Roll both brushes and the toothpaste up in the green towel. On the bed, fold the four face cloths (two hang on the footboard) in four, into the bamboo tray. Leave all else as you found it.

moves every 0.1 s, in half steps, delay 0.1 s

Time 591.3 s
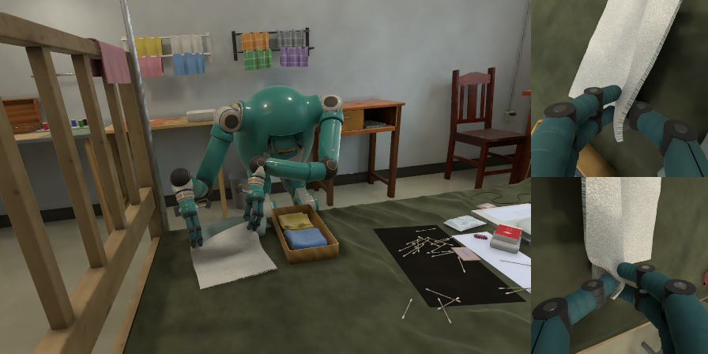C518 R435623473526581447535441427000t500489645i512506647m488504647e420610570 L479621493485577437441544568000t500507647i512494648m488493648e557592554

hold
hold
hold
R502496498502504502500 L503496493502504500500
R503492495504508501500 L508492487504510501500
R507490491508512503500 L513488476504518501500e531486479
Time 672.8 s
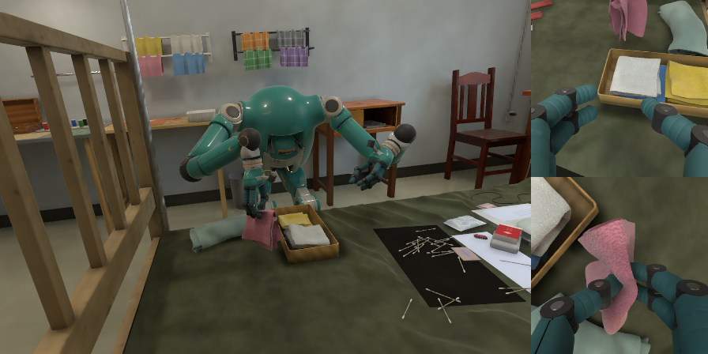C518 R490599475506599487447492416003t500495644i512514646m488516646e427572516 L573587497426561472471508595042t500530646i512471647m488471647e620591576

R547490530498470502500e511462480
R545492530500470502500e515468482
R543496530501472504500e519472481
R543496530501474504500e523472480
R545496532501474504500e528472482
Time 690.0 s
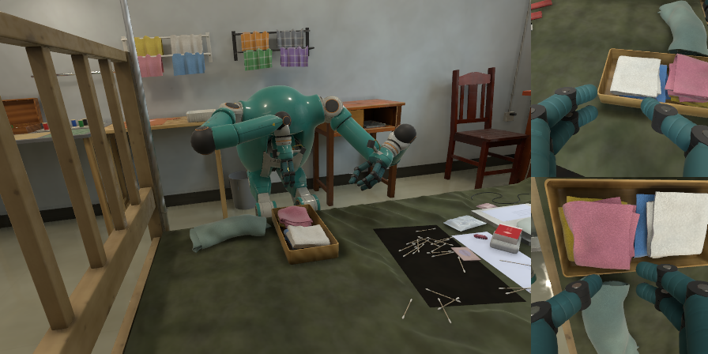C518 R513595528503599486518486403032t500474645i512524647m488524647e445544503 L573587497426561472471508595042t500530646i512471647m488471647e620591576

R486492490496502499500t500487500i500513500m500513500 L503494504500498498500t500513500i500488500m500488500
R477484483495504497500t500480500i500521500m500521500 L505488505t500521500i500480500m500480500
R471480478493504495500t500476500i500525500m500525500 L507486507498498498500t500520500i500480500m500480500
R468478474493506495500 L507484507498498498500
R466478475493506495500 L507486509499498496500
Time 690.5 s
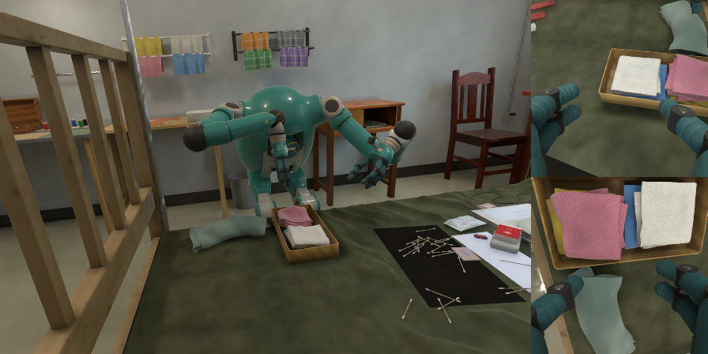C518 R507591523505598481514481403083t500450646i512549647m488549647e436541505 L574584498427562470470510595085t500552646i512449647m488450647e622591576

R468476474493506495500 L507484507
R468478476491506495500 L509484507500498498500
R468478476491506495500 L509484507498498498500
R468478474493504495500 L507486509497500496500
R468478474493504495500 L505486509499500496500
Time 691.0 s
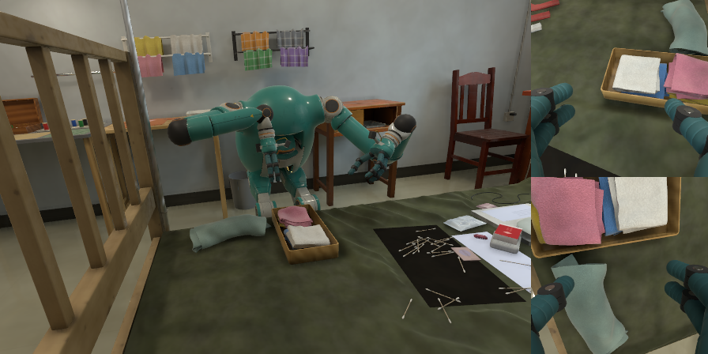C518 R499585516509596474508474404089t500446645i512553647m488553647e422535510 L576580500429564469469512594089t500554646i512447647m488448647e624589577

R471480478493506495500e462530520 L505486507500498498500
R471480478493506495500e478582517 L507486507500498498500
R468480476493506495500e483592519 L507486507500498498500
R466480475493506497500e483564521 L507484507498498498500
R471482478493506497500e481530519 L507486507
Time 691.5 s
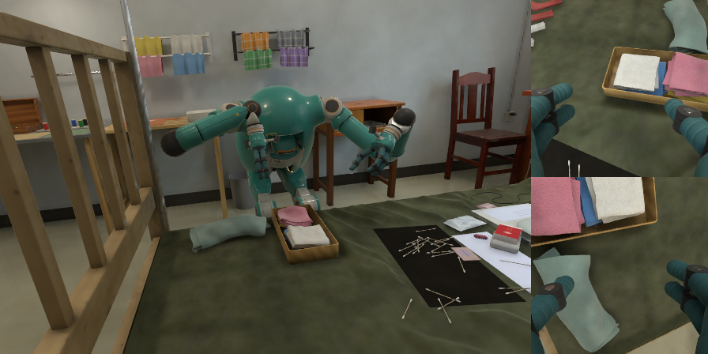C518 R490579509512594468502468405089t500446645i512553647m488553647e414550515 L578576502431565467467513593089t500554646i512447647m488448647e626587578

R477486483493506497500e480508517 L505490505500500498500
R484490488 L503494504
R491492493 L502496502
hold
hold
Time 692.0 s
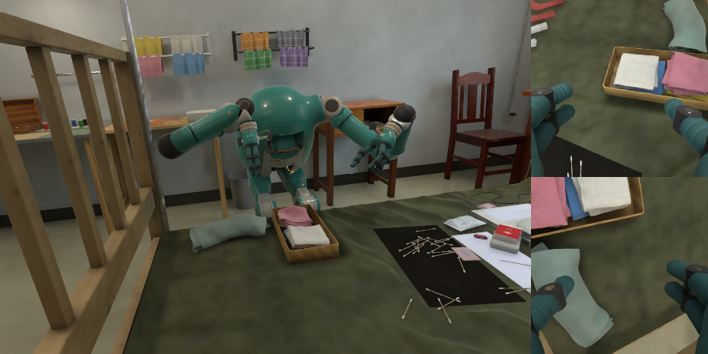C518 R487576507513593465499465406089t500446645i512553647m488553647e411550518 L579574503432565467467514593089t500554646i512447647m488448647e627586578

hold
hold
hold
hold
hold
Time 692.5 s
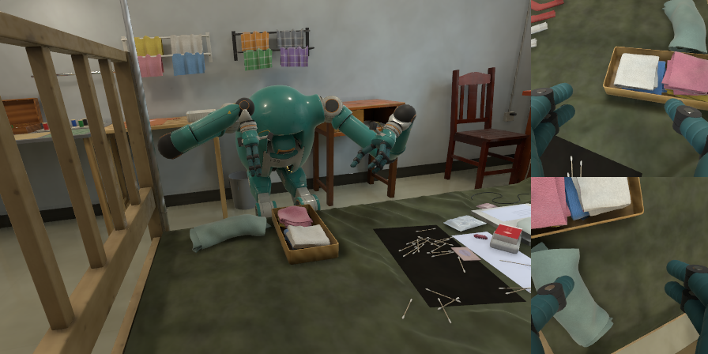C518 R487576507513593465499465406089t500446645i512553647m488553647e411550518 L579574503432565467467514593089t500554646i512447647m488448647e627586578

hold
hold
hold
hold
hold
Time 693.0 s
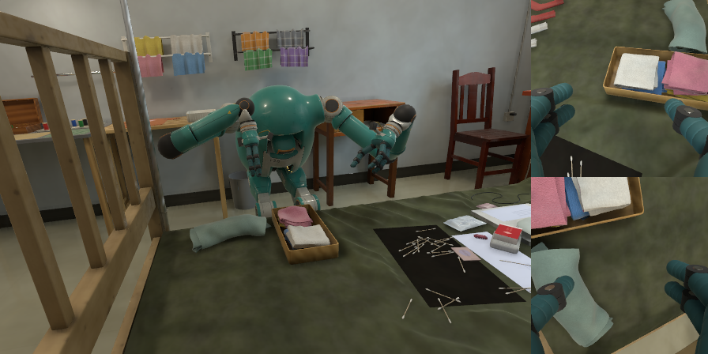C518 R487576507513593465499465406089t500446645i512553647m488553647e411550518 L579574503432565467467514593089t500554646i512447647m488448647e627586578

done
